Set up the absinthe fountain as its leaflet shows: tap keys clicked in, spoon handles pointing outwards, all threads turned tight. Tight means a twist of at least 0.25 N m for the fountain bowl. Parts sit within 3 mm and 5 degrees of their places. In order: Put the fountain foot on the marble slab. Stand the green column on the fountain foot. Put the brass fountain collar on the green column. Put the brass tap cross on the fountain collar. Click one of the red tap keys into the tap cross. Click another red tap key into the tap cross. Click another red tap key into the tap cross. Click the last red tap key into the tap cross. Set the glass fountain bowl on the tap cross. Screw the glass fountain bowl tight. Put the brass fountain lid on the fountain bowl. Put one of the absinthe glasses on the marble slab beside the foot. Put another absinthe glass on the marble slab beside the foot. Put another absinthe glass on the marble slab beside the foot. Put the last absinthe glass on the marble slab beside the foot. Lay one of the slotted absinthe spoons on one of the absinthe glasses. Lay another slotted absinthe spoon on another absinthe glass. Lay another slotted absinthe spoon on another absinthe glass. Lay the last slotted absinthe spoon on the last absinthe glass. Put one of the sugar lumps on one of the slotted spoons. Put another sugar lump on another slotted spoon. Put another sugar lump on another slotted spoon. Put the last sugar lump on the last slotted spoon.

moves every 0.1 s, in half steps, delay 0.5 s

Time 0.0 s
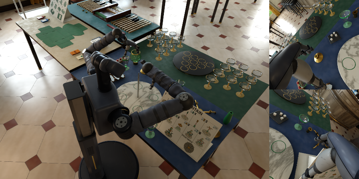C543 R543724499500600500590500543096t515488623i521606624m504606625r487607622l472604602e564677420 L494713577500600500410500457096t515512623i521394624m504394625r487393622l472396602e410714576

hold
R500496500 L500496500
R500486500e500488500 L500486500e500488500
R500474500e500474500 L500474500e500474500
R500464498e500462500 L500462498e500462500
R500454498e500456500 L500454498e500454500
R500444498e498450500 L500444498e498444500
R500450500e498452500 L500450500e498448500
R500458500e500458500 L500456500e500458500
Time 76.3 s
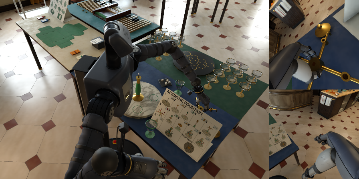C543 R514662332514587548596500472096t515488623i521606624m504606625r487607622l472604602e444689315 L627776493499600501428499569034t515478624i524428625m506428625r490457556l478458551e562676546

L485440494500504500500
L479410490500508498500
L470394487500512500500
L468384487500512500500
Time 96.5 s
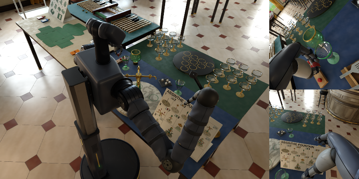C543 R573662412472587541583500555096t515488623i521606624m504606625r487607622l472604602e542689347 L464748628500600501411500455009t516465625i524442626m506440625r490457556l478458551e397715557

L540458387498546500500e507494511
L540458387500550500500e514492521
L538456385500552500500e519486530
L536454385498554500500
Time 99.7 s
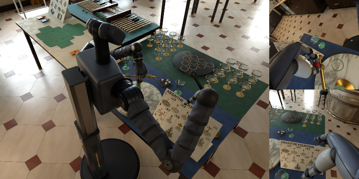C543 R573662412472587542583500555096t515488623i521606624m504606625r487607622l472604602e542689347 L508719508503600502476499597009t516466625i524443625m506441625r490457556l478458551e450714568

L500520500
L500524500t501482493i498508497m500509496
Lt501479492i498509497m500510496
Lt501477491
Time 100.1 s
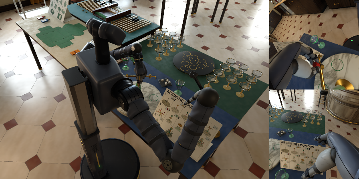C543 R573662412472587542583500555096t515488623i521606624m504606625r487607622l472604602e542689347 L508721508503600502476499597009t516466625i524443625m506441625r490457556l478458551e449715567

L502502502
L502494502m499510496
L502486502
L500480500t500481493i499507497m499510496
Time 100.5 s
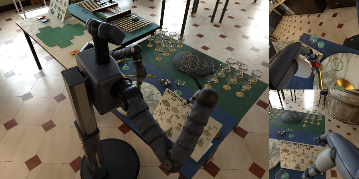C543 R573662412472587542583500555096t515488623i521606624m504606625r487607622l472604602e542689347 L508724507504600502476499597008t516466625i523444625m506441624r490457556l478458551e447716567

L500486498t500484495i499506498m500508497
hold
L500498500
hold
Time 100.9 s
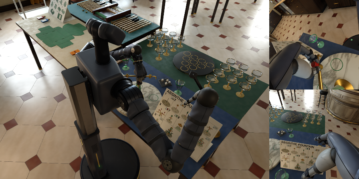C543 R573662412472587542583500555096t515488623i521606624m504606625r487607622l472604602e542689347 L508724507503600502476499597008t516466625i523444625m506441625r490457556l478458551e448716567

hold
L498492500
L498486500
L500482500
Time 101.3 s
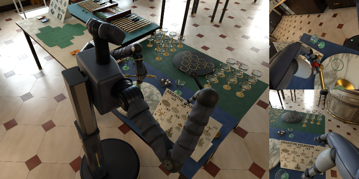C543 R573662412472587542583500555096t515488623i521606624m504606625r487607622l472604602e542689347 L508721507503600502476499597008t516466625i524444625m506440625r490457556l478458551e449715567

L500484500
L500490500
hold
hold
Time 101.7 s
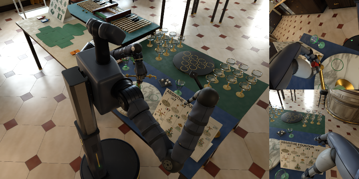C543 R573662412472587541583500555096t515488623i521606624m504606625r487607622l472604602e542689347 L508720507503600502476499597008t516465625i524444626m506440625r490457556l478458551e450714568

hold
L502508502496500500500
L504514504492500501500
L502518504492500501500
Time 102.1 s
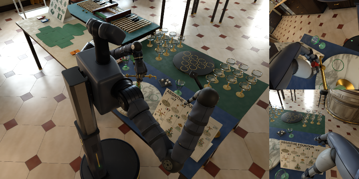C543 R573662412472587542583500555096t515488623i521606624m504606625r487607622l472604602e542689347 L508717507503600502476499597008t516465625i524444626m506440625r490457556l478458551e451713568

L500516500
L500510500
L500506500t499483494m500509496
Lt499481493i498507497m500510496
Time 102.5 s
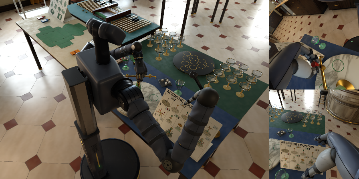C543 R573662412472587542583500555096t515488623i521606624m504606625r487607622l472604602e542689347 L509718508503600500476501597008t516465625i524444626m506440625r490457556l478458551e451714568

Lt500479492i498508496m500511495
Lt500478491
L500498500
L500492500
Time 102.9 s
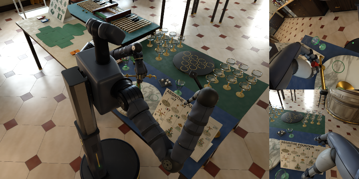C543 R573662412472587542583500555096t515488623i521606624m504606625r487607622l472604602e542689347 L509720508503600497476504597008t516465625i524444626m506440625r490457556l478458551e448715567

L500486500
L500484500
hold
hold
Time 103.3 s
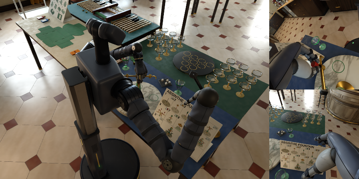C543 R573662412472587542583500555096t515488623i521606624m504606625r487607622l472604602e542689347 L509720508503600497475503597008t516465624i524444625m507440625r490457556l478458551e449715567

hold
L498506500500500502500
L496514500500500504500
L498516500
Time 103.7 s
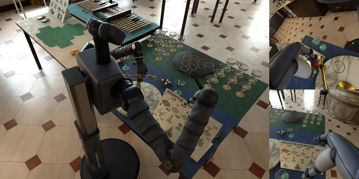C543 R573662412472587542583500555096t515488623i521606624m504606625r487607622l472604602e542689347 L509717508503600497476503597008t516465624i524444625m507440625r490457556l478458551e450714568

L500514500
L500508500
hold
hold
L500510500t500476491i498509497m499514494
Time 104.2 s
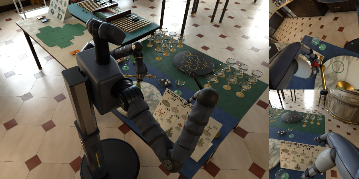C543 R573662412472587541583500555096t515488623i521606624m504606625r487607622l472604602e542689347 L508719508501600497476503597008t516465624i524444625m507440625r490457556l478458551e449714568

L500520500t500474489i498510496m499515493
L498522500i497511496
L498522500
L500524500i497510496m498515493
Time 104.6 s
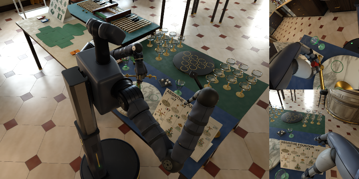C543 R573662412472587541583500555096t515488623i521606624m504606625r487607622l472604602e542689347 L508721508501600498476503597008t516465624i524444625m507440625r490457556l478458551e449715567

L502528502e487514489
L502528502t503472488i498512495m499512495
L504524502
L504514504
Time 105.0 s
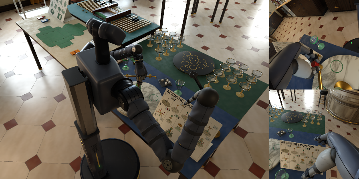C543 R573662412472587541583500555096t515488623i521606624m504606625r487607622l472604602e542689347 L508724508501600497476503597008t516465624i524444625m507440625r490457556l478458551e447716567

L502504502
L502494502
L502486502
L500486500
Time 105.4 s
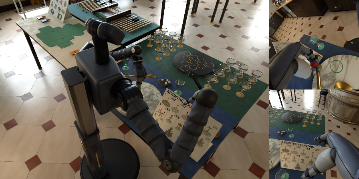C543 R573661412472587542583500555096t515488623i521606624m504606625r487607622l472604602e542690347 L508725507502600497476503597007t515466624i524447624m506441623r490457556l478458551e445717566

hold
hold
hold
L500502500t501479492i497507497m499510496
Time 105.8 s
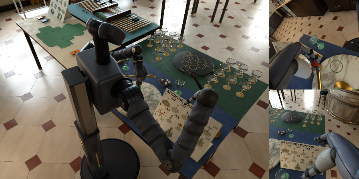C543 R573662412472587541583500555096t515488623i521606624m504606625r487607622l472604602e542689347 L508724508501600498476503597007t516465624i525446624m507440624r490457556l478458551e447716567

L502504500t500493498i499502499m500504499
L500504500t500501500i500499500m500499500
Lt500502500i501498500m500498500
L500500500t500503500i500497500m500497500
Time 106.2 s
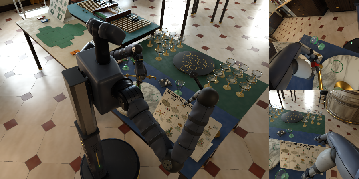C543 R573662412472587541583500555096t515488623i521606624m504606625r487607622l472604602e542689347 L508723508501600497476503597007t516465624i525447624m507440624r490457556l478458551e447716567

L500498500t500504500i500496500m500496500
L500488500t500507500i501489500m500492500r500500503l500502504
L500476500t499505500i499490501m500494501r500501504l500501503
L500460500i499493501m500499501r500502507l501502506
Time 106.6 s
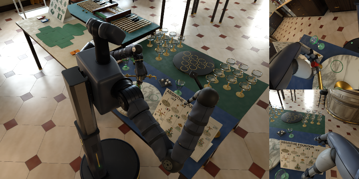C543 R573662412472587542583500555096t515488623i521606624m504606625r487607622l472604602e542689347 L508723508501600497476503597009t516466625i525445625m507439625r490457556l478458551e447716566

L500450500r500501504l500501502
L500466500i499500500r500499503l500500502
L500488500r500500502l500500502
hold
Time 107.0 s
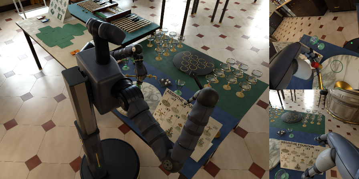C543 R573662412472587541583500555096t515488623i521606624m504606625r487607622l472604602e542689347 L508722508501600497476503597023t516472625i526437625m507432625r490457557l478459552e448715567

L498500500r500500502
L496500504500498500500t500502500i500498500m500498500r500500502l500500502
L489498527500486500500r500501501
L478494557500470500500t500501500r500501501
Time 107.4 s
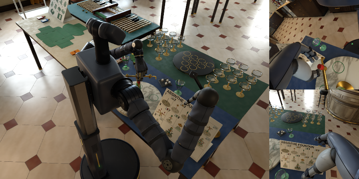C543 R573662412472587542583500555096t515488623i521606624m504606625r487607622l472604602e542689347 L508714508501600498476503597026t515474625i524432626m507433626r490459562l478460556e452712568

L465492586500452500500l501501501
L455494607500440500500e358470523
L450504616500436500500e340460511
L450512612500438502500e337442499
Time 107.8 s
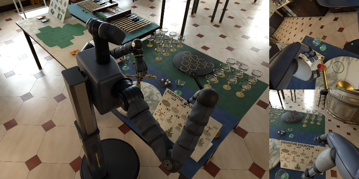C543 R573662412472587542583500555096t515488623i521606624m504606625r487607622l472604602e542689347 L508714509501600498474503596028t515475625i524432626m507432626r490459565l478460559e452712568

L454520599502444502500e354432490
L461524587502452500500e394476467
L461530585502454500500e430534443
L456536597500448502500e442556428
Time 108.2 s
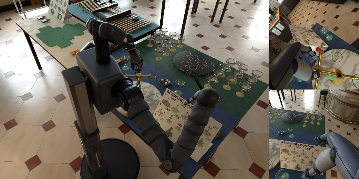C543 R573662412472587542583500555096t515488623i521606624m504606625r487607622l472604602e542689347 L499713532502600498435503576030t515476625i524431626m507431626r490460566l479461560e421705574

L449542608500444502500e448550427
L447546608500442502500
L447550608500442502500
L451550608502444502500
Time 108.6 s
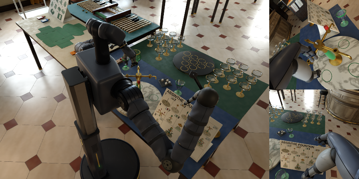C543 R573662412472586542583500555096t515488623i521606624m504606625r487607622l472604602e542689347 L491717549503600499414503550030t515476625i524431626m507431626r490460566l479461560e399698571

L453552608502444502500
L453556608500442502500
L455558607500442502500
L459562605500442502500
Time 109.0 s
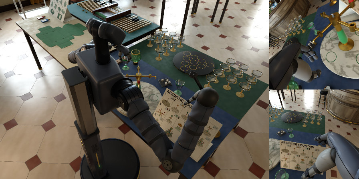C543 R573662412472587542583500555096t515488623i521606624m504606625r487607622l472604602e542689347 L480725572502600499401502511030t515475625i524431626m507431626r490460566l479461560e388708556

L461564603500440500500
L463568603500440500500
L465570602500440502500
L465570602500440502500
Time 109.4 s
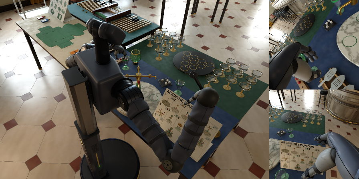C543 R573662412472587542583500555096t515488623i521606624m504606625r487607622l472604602e542689347 L469738599501600501407501464030t515475625i524431626m507431626r490460566l479461560e385715547

L467570600500442500500
L468570598500442500500
L473570583500450500500
L485570552500468500500
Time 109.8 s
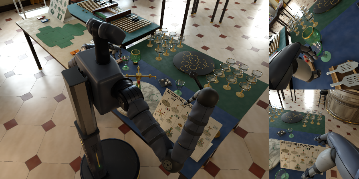C543 R573662412472587542583500555096t515488623i521606624m504606625r487607622l472604602e542689347 L461750619501600500427501431030t515475625i524431626m507431626r490460566l479461560e389718546

L498560522500486500500
L504534504
L506510497502498500500
hold
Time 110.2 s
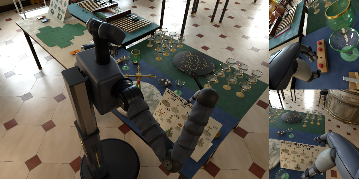C543 R573662412472587542583500555096t515488623i521606624m504606625r487607622l472604602e542689347 L452766643500600500466500406030t515475625i524431626m507431626r490460566l479461560e402723552

hold
L504520500
L506538499498502502500
L506544499
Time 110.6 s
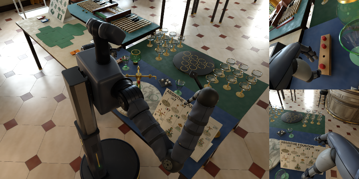C543 R573662412472587542583500555096t515488623i521606624m504606625r487607622l472604602e542689347 L451773646500600500472500404030t515475625i524431626m507431626r490460566l479461560e406725552

L502538500500500500500t500495500i500505500m500505500
L500524500t500494500m500506500
L500510500t500494500i500506500m500506500
Lt500495500i500506500m500506500
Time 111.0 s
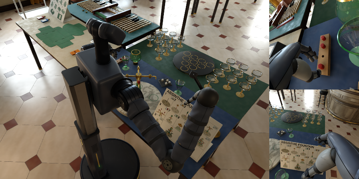C543 R573662412472587542583500555096t515488623i521606624m504606625r487607622l472604602e542689347 L452777645500600500472500404030t515475625i524431626m507431626r490460566l479461560e408726552

L500502498t500495500i500506500m500506500
Lt500495500i500506500m500506500
Lt500500499i500506500m499501499
Li500506500
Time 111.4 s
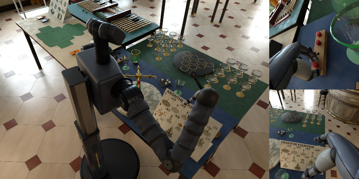C543 R573662412472587541583500555096t515488623i521606624m504606625r487607622l472604602e542689347 L452783646500600500472500404021t515471625i524435626m507436626r490460566l479461560e410727551

Lt500500499i500507499
Lt500494499i499502499m500505499l500500499
Lt501488497i499502498m500507498r500500498l500500498
Lt501486497m500507498r500500497l501500497
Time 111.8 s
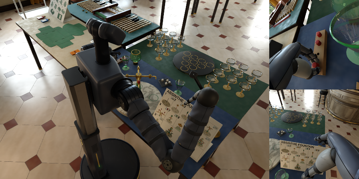C543 R573662412472587541583500555096t515488623i521606624m504606625r487607622l472604602e542689347 L452783646500600500472500404012t515468625i524442626m507440627r490460566l479461560e410727551

L500498500t501488497i499503498
L500492500t500489497i499504499m500507497r500500497l501500497
L500482500r500500497
L500468500l500500497
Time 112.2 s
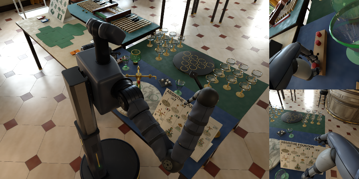C543 R573662412472587541583500555096t515488623i521606624m504606625r487607622l472604602e542689347 L452783645500600500472500404009t515467624i524446625m506440626r490460566l479461559e410727551

L500458500m499508496r500500497
L500460502t500488496i499504498l500500498
L500470502r499499497l500499498
L500486500i499504498
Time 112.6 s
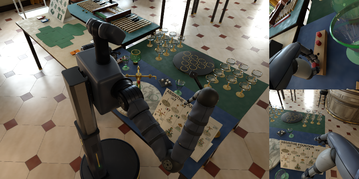C543 R573662412472587541583500555096t515488623i521606624m504606625r487607622l472604602e542689347 L452782645499600500472500404008t516466624i524445625m506440626r491460562l480461556e409727551

Lm500509496
Lt500488496r500499499l500499499
hold
L502496498t500487496i499505499r500499499l500499499
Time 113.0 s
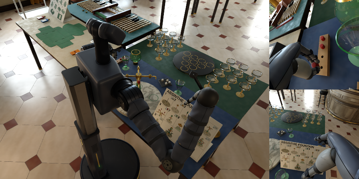C543 R573662412472587542583500555096t515488623i521606624m504606625r487607622l472604602e542689347 L452773646500600500472500404008t516466624i524446625m506440626r490460559l479461553e407725552

L512478483500506500500r500499499l500499499
L522454465500512500500
L535430448500518500500t499486496m500510496r500499499
L543412435500522500500
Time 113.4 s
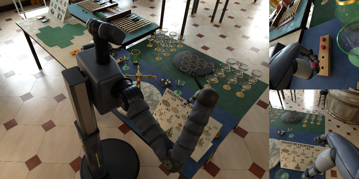C543 R573662412472587541583500555096t515488623i521606624m504606625r487607622l472604602e542689347 L452773645500600500472500404008t516466624i524446625m506440626r490459557l479460552e407725552

L550406426498524500500
L552410424498524500500
L554418420498524500500
L557424415498524500500
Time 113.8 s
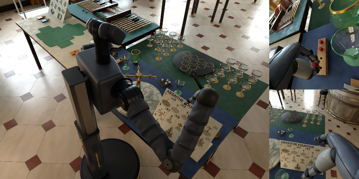C543 R573662412472587541583500555096t515488623i521606624m504606625r487607622l472604602e542689347 L457764639500600500465500406007t515466624i524447625m506440626r490458556l478458551e403725550

L561432409498526500500
L564438407498526500500
L564442403498528500500
L562442403498530500500
